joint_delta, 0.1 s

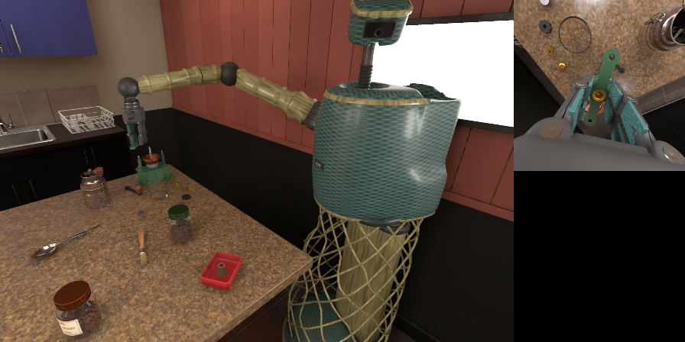R joints 121 49 54 74 113 84 -49, 862 -473 247, 0 0 -100, 92 -38 0, 29. Torso joints 806. Base. Camera 730 838 637, -29 -86 -41, -95 32 0

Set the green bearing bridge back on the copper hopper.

R520534469509496492680491 B500500500
